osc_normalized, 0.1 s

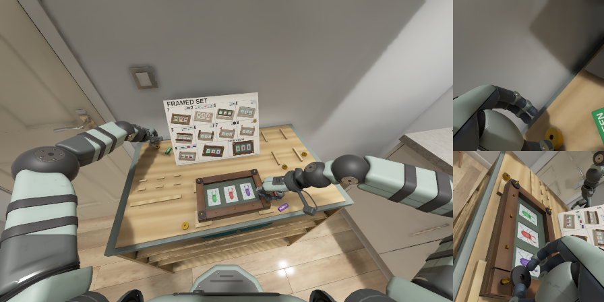R 385 -151 932, 0 0 -100, 34 94 0, 12, tips 14 22 91, 15 55 92, 5 38 54, -8 35 49. L 700 368 907, 13 2 -99, -97 -19 -14, 34, tips 13 -16 105, 20 -62 105, 5 -62 105, -8 -34 56. Base. Head 0 47. Camera 134 0 1450, 68 0 -73, 0 -100 0

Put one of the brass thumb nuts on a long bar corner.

[-0.002, -0.002, -0.008, 0.000, 0.000, 0.000, 1.00, 0.000, 0.000, 0.000, 0.000, 0.000, 0.000, 0.000, 0.000, 0.000, 0.000, 0.000, 0.000, 0.000, 0.000, 0.000, 0.000, 0.000, 0.000, 0.17, 0.000, 0.000, 0.000, 0.000, 0.000, 0.000, 0.000, 0.000, 0.000, 0.000, 0.000, 0.000, 0.000, 0.000, 0.000, 0.000, 0.000]
